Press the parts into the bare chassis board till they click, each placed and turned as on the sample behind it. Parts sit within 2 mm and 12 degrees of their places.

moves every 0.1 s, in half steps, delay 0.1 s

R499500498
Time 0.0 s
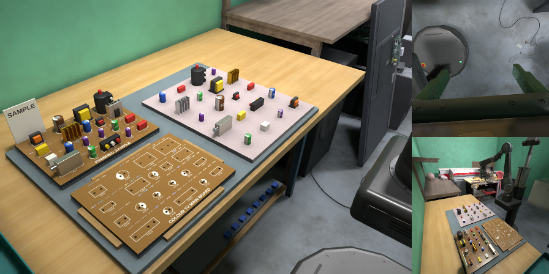C537 R663569477500600500564500577110e626469402

R492498496500498500500
R479498491500494500460
R453498479500484500460
R420498468500472500460
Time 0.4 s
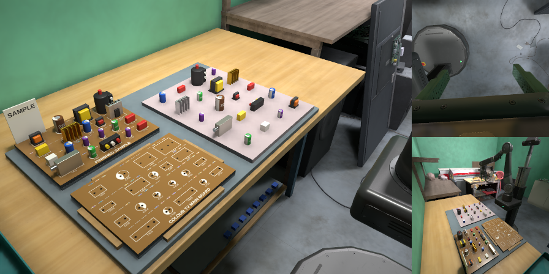C537 R660569476500600500561500579110e626469401

R398498460500464500460
R389498455500460500460
R386498455500458500460
R386498455500458500500
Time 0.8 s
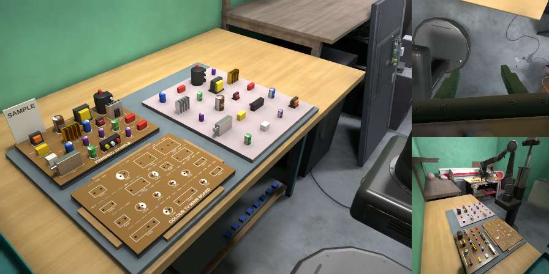C537 R637568467501600500536500593070e620466389

R386500455500458503500
R385500454500458503500
R385500454498460501500
R386498455498460501500
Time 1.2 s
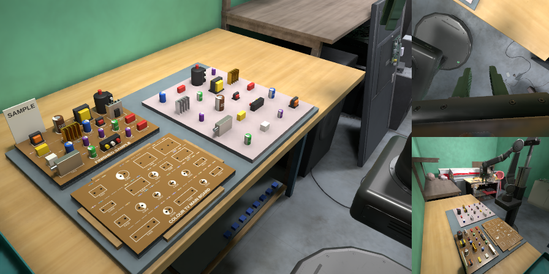C537 R612568457500600500505500600030e618465377

R386498455498458501500
R386500455500458503500
R384510456500460503500
R383524455498460501500
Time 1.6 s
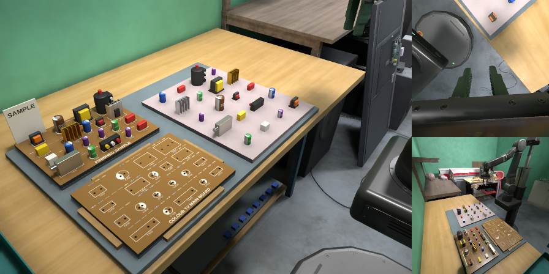C537 R587569447500600500474500597030e619465373

R383546455498458501500
R384568456500458503500
R384580456500458503500
R384586456498458501500
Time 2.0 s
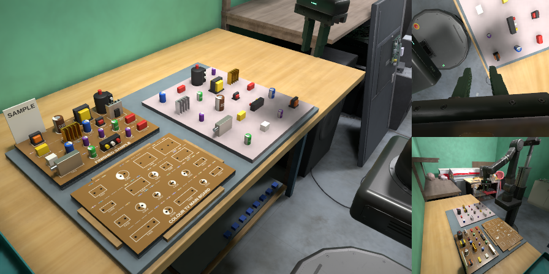C537 R561580438501600500445500583030e611465380

R398586460498464501500
R418582468500472503500
R448564479500482503500
R477540491
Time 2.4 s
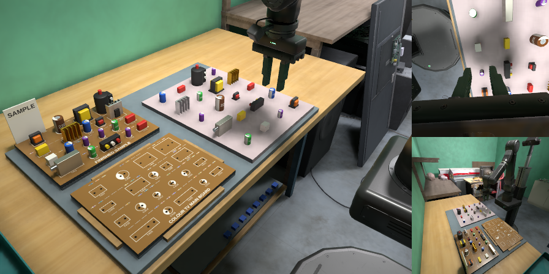C537 R541599430501600500426501567030e589470388

R496520498501498502500
hold
hold
hold
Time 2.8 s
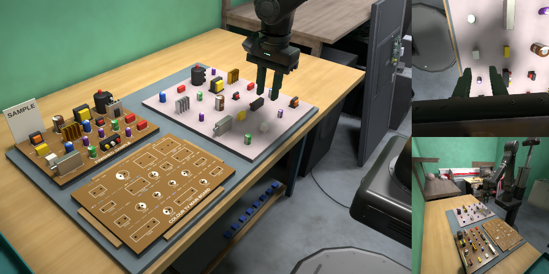C537 R540602429500600500425500566030e584472390

hold
R502510490
R504524481497498500500
R506546485
R503564495500500500500
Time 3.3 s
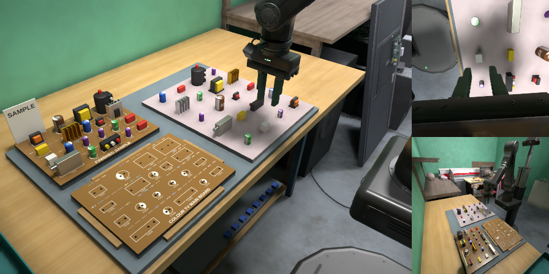C537 R540606427500600499424501565030e582473390

R502572499
R502568499
R502550499
R502530499501500502470
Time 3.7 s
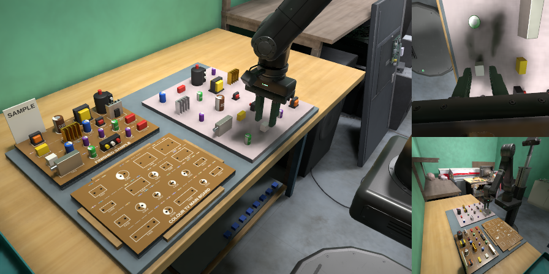C537 R540622426501600499424501565030e569480396

R502512499
R502502499500500500500
hold
hold
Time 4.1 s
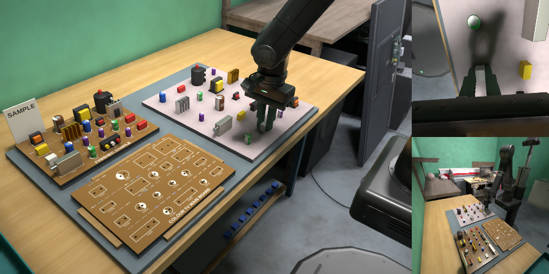C537 R540624426500600500424501565015e566482397

hold
R502498499
R502486499
R500468497
R490446488
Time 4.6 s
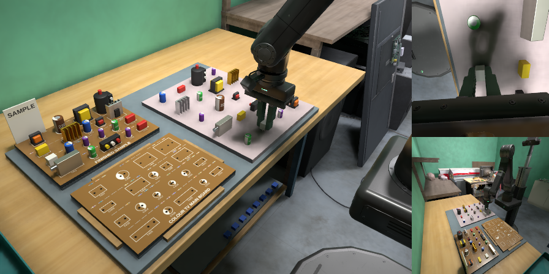C537 R540622426500600500424500565014e567481397

R472434474
R448450447
R427476426
R416494416
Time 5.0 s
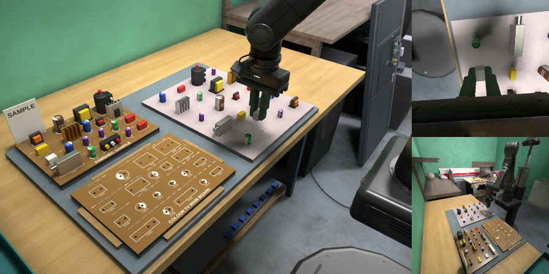C537 R531611418500600500424500565014e574476389

R414500413
R414500413
R414500413
R412500415
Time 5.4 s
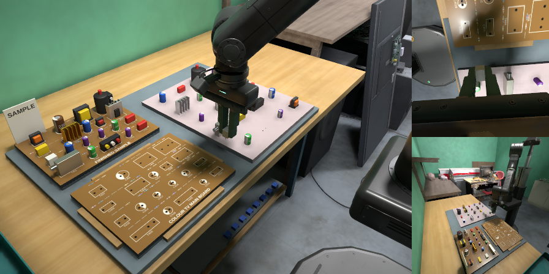C537 R512611399501600500424500565014e566479379

R412500415
R414500413
R415498415
R415498415
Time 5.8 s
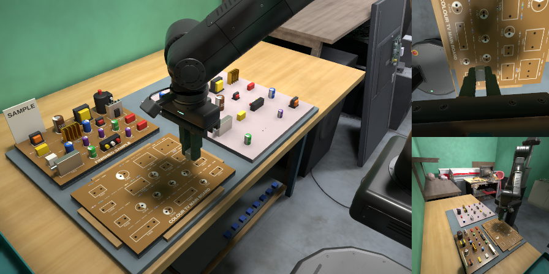C537 R492611379501600500424501565014e556485369

R415500415
R415502415
R417506418
R431526430
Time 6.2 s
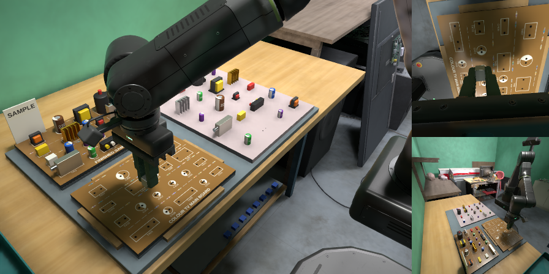C537 R472611360501600500424501565014e546494360

R448544447
R473542471
R492528491
hold
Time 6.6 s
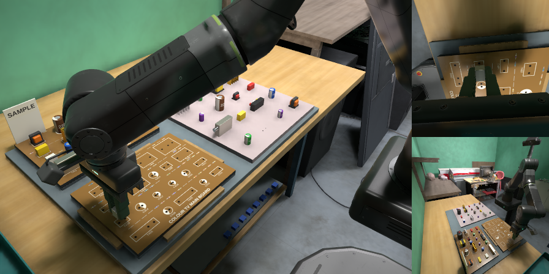C537 R462620351501600500424501565014e537505353

R503502500
hold
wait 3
R504496502
hold
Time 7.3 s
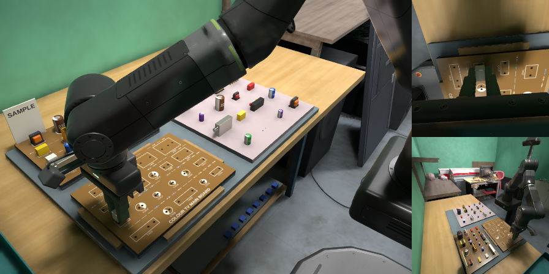C537 R462621350500600500424501565014e536506353

hold
R503498500
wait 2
R503502497
R505506496
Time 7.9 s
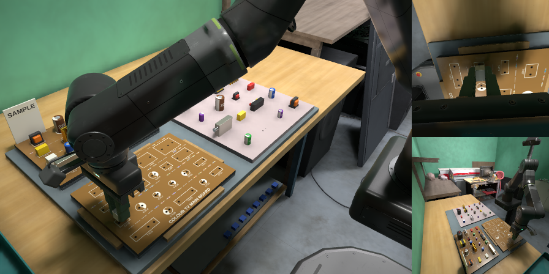C537 R463621351500600500424501565014e537506353

R506506500
R507504505
R505508503
R503516500
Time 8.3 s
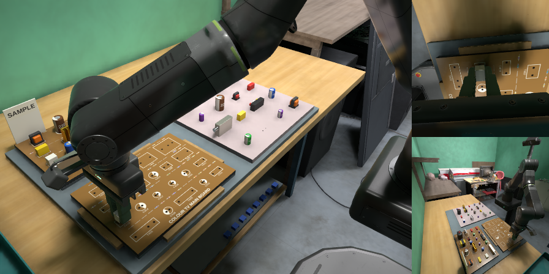C537 R463622351500600499424500565014e536506353

R502528499
R503536500
R503536500
hold
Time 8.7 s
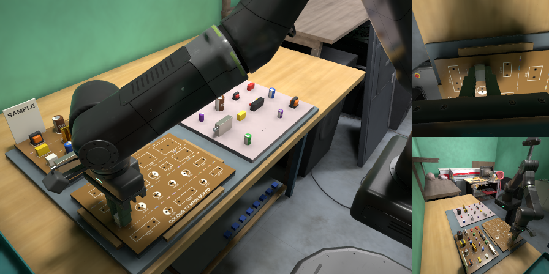C537 R463623350500600500424500565015e535508352

hold
R503516500
R503506500
R503500500
R503496500
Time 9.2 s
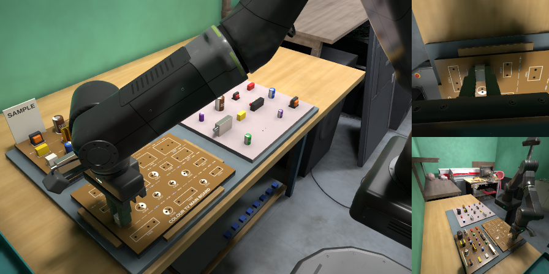C537 R463623350500600500424500565014e536507352

R503494500
hold
hold
R503496500500500500510
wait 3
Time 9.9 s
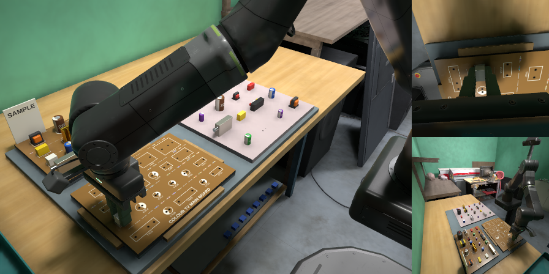C537 R463623350500600500424500565014e536507352

hold
R503496500
R503486500
R504468507
